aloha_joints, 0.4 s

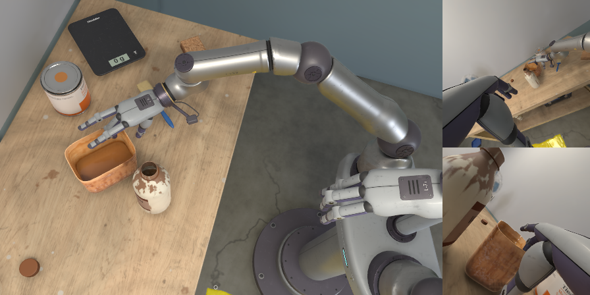R joints 3 49 56 55 25 -87, 775 -204 963, 50 22 -83, 71 44 55, 99, tips 17 -13 136, 32 146 119, 6 60 136, -21 148 118. L joints -67 4 82 -39 91 53, 314 65 1296, 0 0 -100, -99 10 0, 106, tips 17 12 136, 28 -115 137, 5 -116 138, -18 -116 134. Camera 617 239 1901, -10 -41 -91, -99 3 10
[-1.166, 0.077, 1.434, -0.689, 1.580, 0.924, 1.00, 0.017, 0.012, 0.136, 0.028, -0.115, 0.137, 0.005, -0.116, 0.138, -0.018, -0.116, 0.134, 0.052, 0.852, 0.979, 0.955, 0.432, -1.518, 0.94, 0.017, -0.013, 0.136, 0.032, 0.146, 0.119, 0.006, 0.060, 0.136, -0.021, 0.148, 0.118]

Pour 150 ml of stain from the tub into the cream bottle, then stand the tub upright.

[-1.166, 0.077, 1.434, -0.689, 1.580, 0.924, 1.00, 0.017, 0.012, 0.136, 0.028, -0.115, 0.137, 0.006, -0.116, 0.138, -0.018, -0.116, 0.134, 0.074, 0.843, 0.985, 0.969, 0.422, -1.528, 0.95, 0.016, -0.012, 0.136, 0.032, 0.147, 0.119, 0.005, 0.065, 0.139, -0.021, 0.148, 0.118]
